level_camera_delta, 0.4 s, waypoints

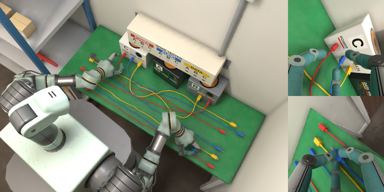R 200 1339 266, 55 74 -38, -62 67 42, 6, tips 0 -7 145, 14 6 146, -10 5 146. L -187 1285 730, 45 51 73, 27 -86 44, 44, tips 0 30 146, 26 -15 147, -27 -15 147. Base. Camera 1372, -3 93 38, 100 3 0

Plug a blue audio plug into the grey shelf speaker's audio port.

R500488500501500499494t500504498i491497496m510496495 L500500499500500500501t500500500i500500500m500500500 B500500500
